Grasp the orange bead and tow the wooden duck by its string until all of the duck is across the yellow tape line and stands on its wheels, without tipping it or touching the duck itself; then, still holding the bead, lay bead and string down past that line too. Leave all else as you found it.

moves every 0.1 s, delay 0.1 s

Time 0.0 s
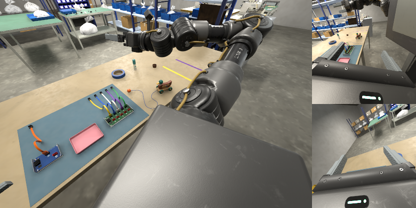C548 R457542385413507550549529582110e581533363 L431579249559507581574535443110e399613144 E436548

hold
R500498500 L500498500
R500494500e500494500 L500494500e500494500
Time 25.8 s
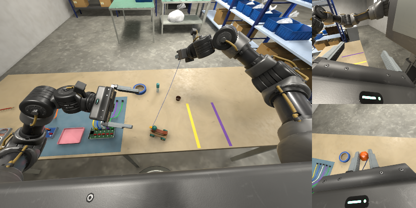C554 R536594408470562572592500538025e605567325 L483577301599507488487535407110e376611277 E497554

R546498487499506499500
R546501484499505500500
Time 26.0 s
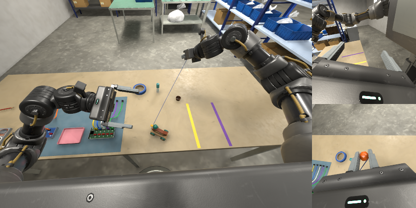C554 R545593405474563573594500534025e611566322 L483577301599507488487535407110e376611277 E497554

R546502482499506500500
R545503480499506500500
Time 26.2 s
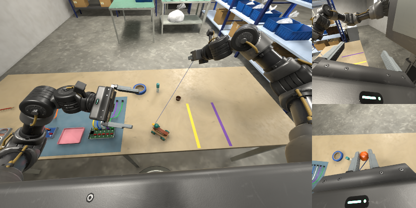C554 R555593402477563574595500530025e618566318 L483577301599507488487535407110e376611277 E497554

R544503480499506499500
R544504479499506499500
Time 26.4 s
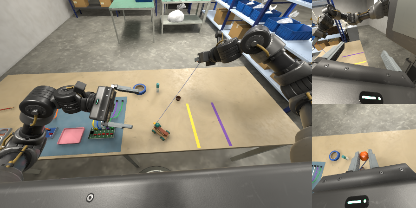C554 R563594398480563575597500526025e624566313 L483577301599507488487535407110e376611277 E497554

R543503479499506500500
R543502479499507500500
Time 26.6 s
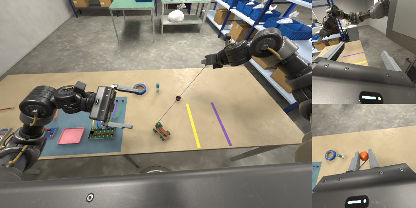C554 R572594394484564575598499522025e630566307 L483577301599507488487535407110e376611277 E497554

R545503478499507500500
R545502479499507500500
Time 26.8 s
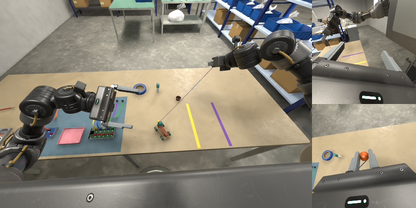C554 R581595390487564575599500517025e635565302 L483577301599507488487535407110e376611277 E497554

R544501479500508500500
R544500480500508500500
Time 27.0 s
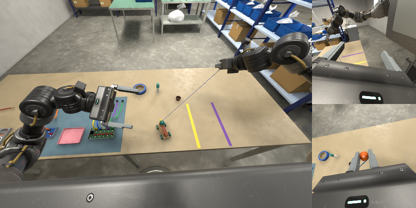C554 R588595386490565576599500514025e641564295 L483577301599507488487535407110e376611277 E497554

R545498481500509500500
R545497482500509500500
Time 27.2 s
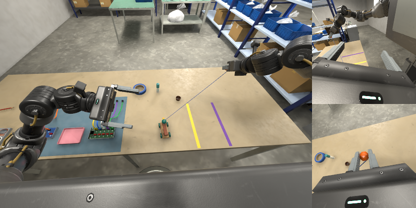C554 R600595381495565576600500506025e645563289 L483577301599507488487535407110e376611277 E497554

R546495483500509499500
R546494484500509499500
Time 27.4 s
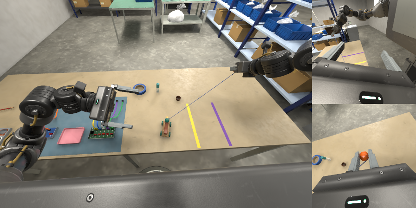C554 R609595378500564576600500500025e649561282 L483577301599507488487535407110e376611277 E497554

R546491486500509500500
R545489488500509500500
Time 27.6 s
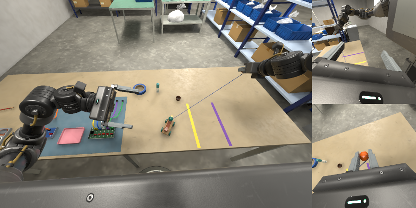C554 R618593375505564576600499493025e652559276 L483577301599507488487535407110e376611277 E497554

R540489491500507500500
R533490494500506500500
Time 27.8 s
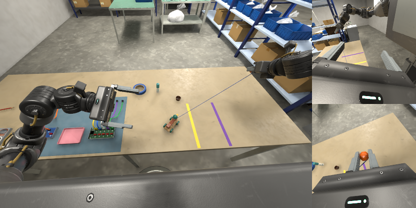C554 R627591372510564576599500488025e654557271 L483577301599507488487535407110e376611277 E497554

R523492497501505500500
R514494498501504499500
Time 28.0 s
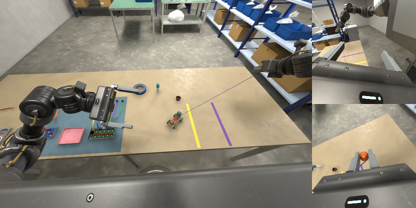C554 R633589371512564575599500484025e655555268 L483577301599507488487535407110e376611277 E497554

R507497499500503499500
hold
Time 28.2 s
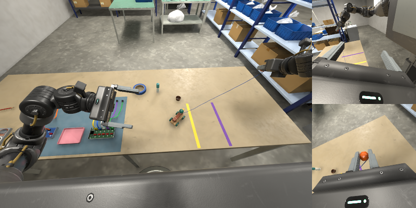C554 R636588371515564576598499481025e655555266 L483577301599507488487535407110e376611277 E497554

hold
hold
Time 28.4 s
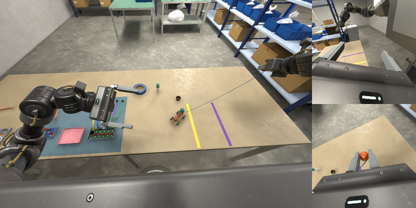C554 R636588371516564575598499481025e655555267 L483577301599507488487535407110e376611277 E497554

hold
hold
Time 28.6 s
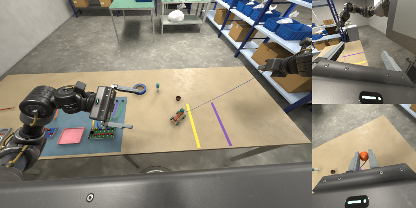C554 R636588371516564575598499480025e655555267 L483577301599507488487535407110e376611277 E497554

hold
hold
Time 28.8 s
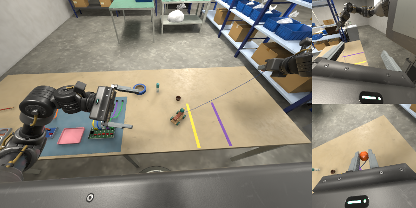C554 R636588371516564575598499481025e655555267 L483577301599507488487535407110e376611277 E497554

hold
hold
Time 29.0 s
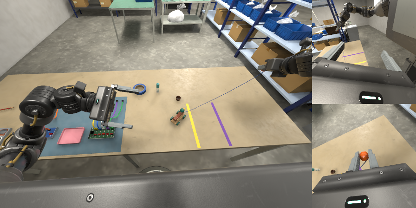C554 R636588371516564575598499481025e655555267 L483577301599507488487535407110e376611277 E497554

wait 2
R504499499500501500500
R509498498501503500500
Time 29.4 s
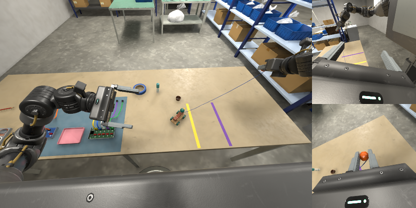C554 R636588371516564575598499481025e655555267 L483577301599507488487535407110e376611277 E497554

R518495497501505501500
R527493495501506500500
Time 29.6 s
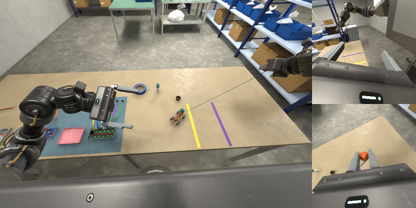C554 R638588370517564575598499478025e656554266 L483577301599507488487535407110e376611277 E497554

R536492493501507500500
R542492492501509500500
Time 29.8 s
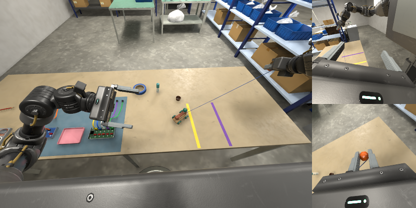C554 R644586370520563575597500474025e656554264 L483577301599507488487535407110e376611277 E497554

R547492492501510500500
R548494493501510500500
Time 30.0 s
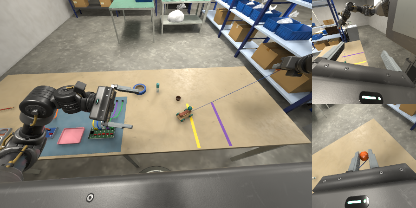C554 R653584368525563574595500468025e657552261 L483577301599507488487535407110e376611277 E497554

R549496493501511500500
R548499493501511499500
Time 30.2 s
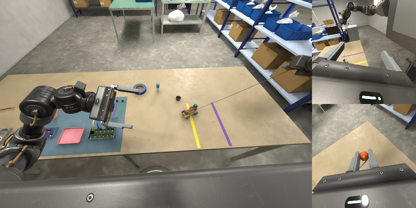C554 R663583367530563572592501461025e657551259 L483577301599507488487535407110e376611277 E497554

R548503494501511499500
R547507495501510499500
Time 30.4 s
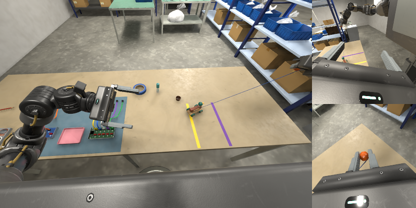C554 R673583365536562570589500454025e658551257 L483577301599507488487535407110e376611277 E497554

R546512497501509499500
R545517498501509499500
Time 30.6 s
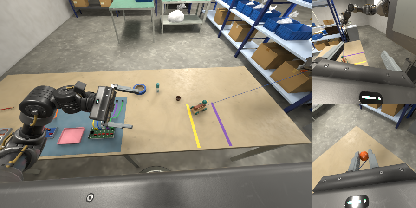C554 R682585365540562568586500448025e658551256 L483577301599507488487535407110e376611277 E497554

R542522498502508499500
R539526498502508499500
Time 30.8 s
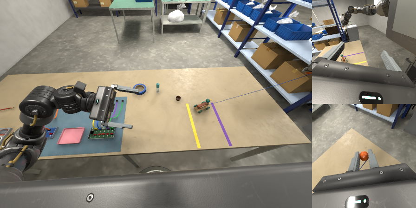C554 R691589364545561565582500443025e658551257 L483577301599507488487535407110e376611277 E497554

R536531497501507499500
R533534497501506499500
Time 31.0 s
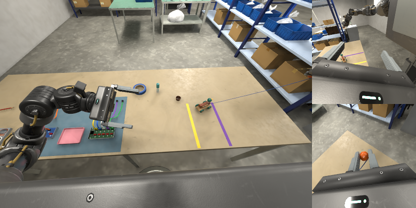C554 R699594364548560564579501439025e658552257 L483577301599507488487535407110e376611277 E497554

R527538495501505499500
R521542494500504499500
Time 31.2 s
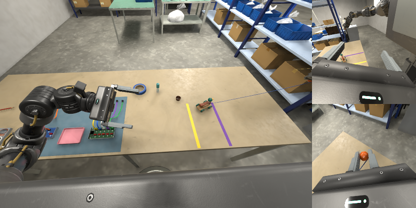C554 R706601363551559562577501436025e657554258 L483577301599507488487535407110e376611277 E497554

R513545493500503500500
R507546492500503501500
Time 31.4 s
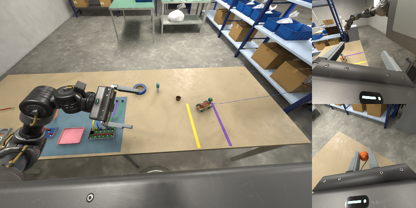C554 R710610362553559561575500434025e657556259 L483577301599507488487535407110e376611277 E497554

R502546492499502501500
R498547493
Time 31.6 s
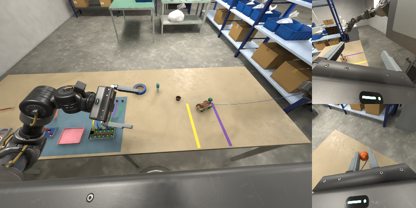C554 R711619360554560559574501433025e657559260 L483577301599507488487535407110e376611277 E497554

R497548493e497515509
R496548493499500501500
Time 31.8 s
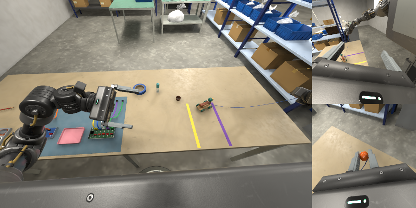C554 R711629359554561559574500432025e656562262 L483577301599507488487535407110e376611277 E497554

R495545493499500501500
R494547493498500501500
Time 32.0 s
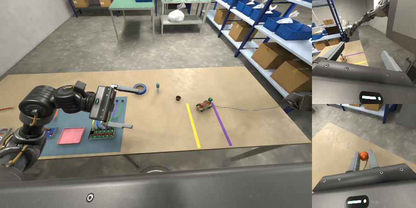C554 R710638358553561558574501432025e655565263 L483577301599507488487535407110e376610277 E497554

R494547493499500501500
R494548494499499501500
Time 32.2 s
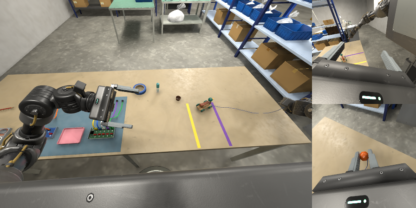C554 R709648356553562558574500432025e654569265 L483577301599507488487535407110e376611277 E497554

R495547495
R496546496499500501500
